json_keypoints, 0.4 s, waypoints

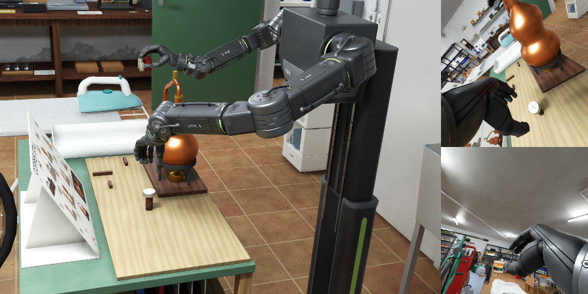R 482 -463 351, 94 9 -33, 34 -42 84, 24, tips 12 21 105, 18 57 106, 3 57 105, -11 58 102, -23 60 91. L 552 17 176, -1 -2 -100, -21 98 -2, 51, tips 13 -7 104, 18 -71 105, 3 -71 105, -11 -71 102, -23 -73 91. Base. Camera 870 1462 856, -31 -87 -39, -95 31 6
{"right": {"points": [369.2, -473.2, 390.2, 474.5, -453.5, 331.9, 489.4, -471.8, 369.1], "thumb": [12.3, 20.6, 104.7], "index": [17.8, 57.2, 105.7], "middle": [3.4, 57.4, 105.5], "ring": [-11.0, 57.6, 102.3], "little": [-23.4, 59.8, 91.5]}, "left": {"points": [553.0, 19.9, 296.0, 544.8, 52.0, 175.3, 559.6, -17.3, 176.7], "thumb": [12.5, -7.5, 104.2], "index": [17.8, -71.2, 105.5], "middle": [3.0, -70.8, 105.1], "ring": [-10.6, -71.3, 102.1], "little": [-23.4, -72.7, 91.3]}, "base": [0.0, 0.0, 0.000]}

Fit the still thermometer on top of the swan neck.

{"right": {"points": [376.2, -483.6, 393.5, 481.1, -465.0, 333.9, 496.2, -483.8, 371.4], "thumb": [12.3, 20.7, 104.7], "little": [-23.3, 59.8, 91.3]}, "left": {"points": [558.2, -22.5, 218.5, 555.0, 12.6, 98.5, 561.5, -58.1, 98.6], "index": [17.7, -71.0, 105.4], "middle": [3.0, -70.9, 105.1], "ring": [-10.6, -70.6, 102.1], "little": [-23.4, -72.9, 91.3]}, "base": [0.0, -0.1, 0.000]}
